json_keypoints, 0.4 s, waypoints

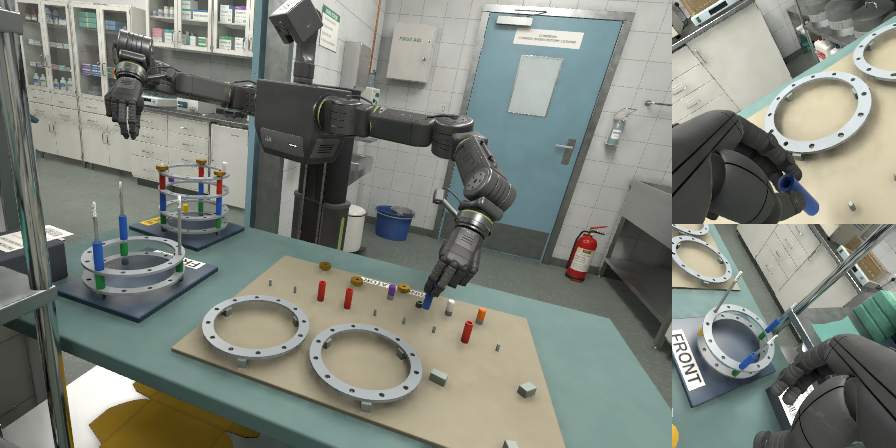R 581 7 260, 0 0 -100, 64 77 0, 30, tips 13 18 105, 19 60 106, 6 61 105, -9 34 55, -18 33 50. L 373 679 100, 8 -24 -97, -94 -33 0, 6, tips 13 -31 104, 20 -50 105, 5 -50 105, -9 -35 47, -18 -35 43. Base. Camera 968 892 400, -76 -57 -33, -63 77 13
{"right": {"points": [580.8, 6.9, 380.1, 564.9, -12.1, 260.1, 596.7, 26.3, 260.1], "thumb": [12.8, 18.0, 104.8], "index": [19.4, 60.0, 105.8], "middle": [5.7, 60.9, 105.3], "ring": [-8.5, 34.1, 55.0], "little": [-17.7, 32.7, 49.8]}, "left": {"points": [363.6, 707.4, 216.1, 360.9, 674.3, 100.1, 385.7, 682.9, 100.0], "thumb": [12.5, -30.8, 104.0], "index": [19.7, -49.6, 105.0], "middle": [5.0, -49.7, 104.9], "ring": [-8.7, -35.1, 47.0], "little": [-18.3, -35.0, 42.9]}, "base": [0.0, 0.0, 0.000]}

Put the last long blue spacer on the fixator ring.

{"right": {"points": [581.0, 6.7, 379.8, 565.0, -12.2, 259.7, 596.9, 26.2, 259.8], "thumb": [13.0, 17.9, 104.7], "index": [19.4, 60.8, 105.1], "middle": [5.6, 60.6, 106.0], "ring": [-8.6, 34.1, 54.6], "little": [-17.4, 32.7, 49.6]}, "left": {"points": [441.8, 577.6, 270.8, 438.5, 548.7, 154.0, 458.0, 553.3, 154.0], "thumb": [12.4, -40.8, 100.8], "index": [18.7, -44.4, 103.2], "middle": [4.9, -43.9, 102.1], "ring": [-8.9, -35.3, 46.7], "little": [-17.8, -34.2, 43.5]}, "base": [0.0, 0.1, 0.000]}
